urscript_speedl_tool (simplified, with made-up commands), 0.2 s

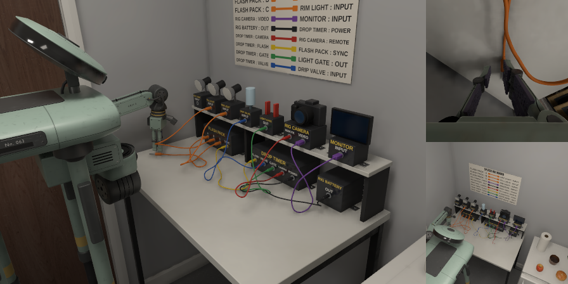R -282 587 1445, -10 99 2, -17 0 -99, 25. Base. Camera 630, -2 37 93, 100 6 0

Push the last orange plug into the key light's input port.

speedl(in_tool([0.045, 0.038, 0.017, 0.00, 0.00, 0.00]), a=5)
rq_move(203)
set_base([0.000, 0.000, 0.00])
